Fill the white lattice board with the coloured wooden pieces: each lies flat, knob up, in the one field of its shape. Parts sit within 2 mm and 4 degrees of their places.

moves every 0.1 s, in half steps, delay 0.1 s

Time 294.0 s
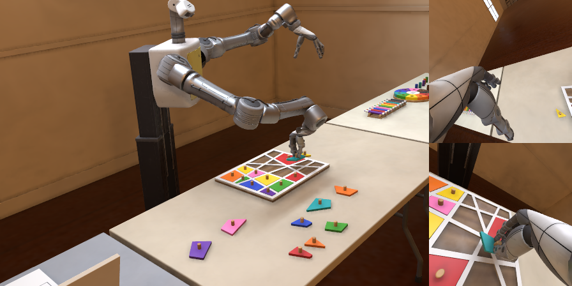C521 R583705732499600500455499590005t517538634i525562635m507558636r489545567e525632674 L605606804500600500403500523104t509510633i525388635m507387635r489387631e548589887

R531524531
R516524516
R503516505
hold
hold
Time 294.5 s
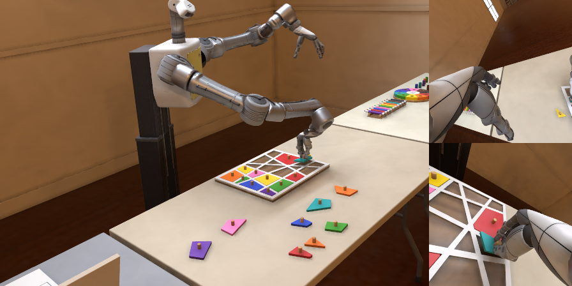C521 R589711738499600500456500590005t517538634i525562635m507558636r489545567e528634684 L605606804500600500403500523104t509510633i525388635m507387635r489387631e548589887

hold
hold
hold
R496498497
R495498496
hold
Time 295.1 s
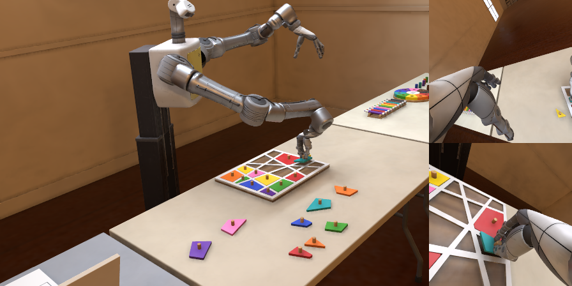C521 R589711738500600500456500590005t517538634i525562635m507558636r489545567e528634683 L605606804500600500403500523104t509510633i525388635m507387635r489387631e548589887

hold
hold
R496500497496498502500
R496504497495498503500
R497506499493498504500
R497504499494498506500
